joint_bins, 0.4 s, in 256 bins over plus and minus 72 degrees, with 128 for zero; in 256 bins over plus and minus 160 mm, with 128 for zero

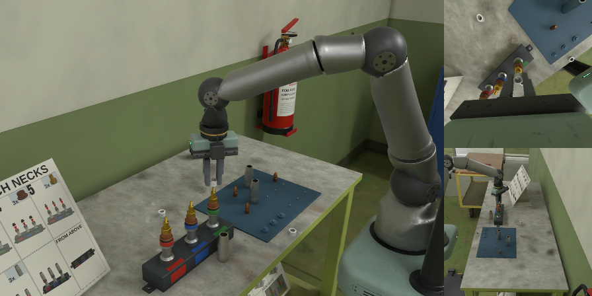R joints -65 23 -36 96 15 65 63, 441 308 1008, 0 0 -100, -61 -79 0, 19. Torso joints 462. Base. Camera -137 1035 1525, 55 -72 -42, -79 -61 2

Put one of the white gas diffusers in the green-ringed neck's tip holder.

129 130 129 131 129 124 127 0 128 128 128 128
